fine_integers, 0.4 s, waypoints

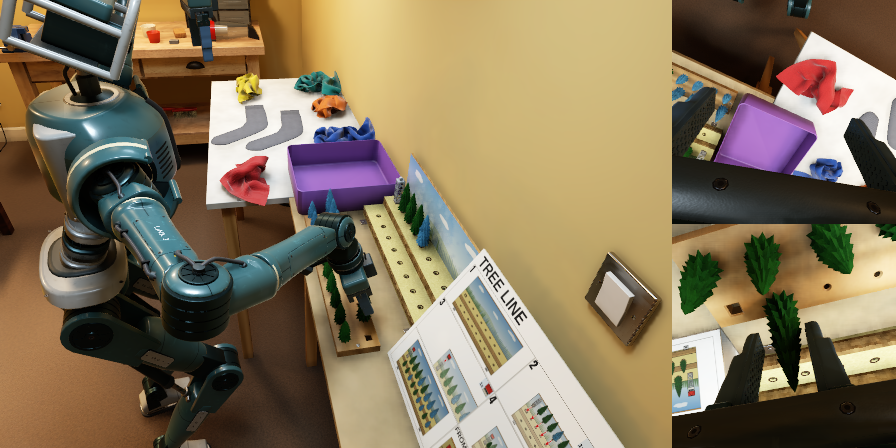R 439 -415 59, 33 -9 -94, 26 97 0, 36. L 269 103 446, 0 0 -100, 0 100 0, 110. Base. Camera 86 -974 758, 35 71 -61, 90 -42 3
43892,-41545,5910,3600,27719,-602,3592,26928,10322,44555,-24,31415,-37,11000,0,0,0

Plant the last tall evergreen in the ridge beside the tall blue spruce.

43890,-41546,5209,3499,27746,-612,2991,26962,10348,44568,-25,31417,-39,11000,32,39,0
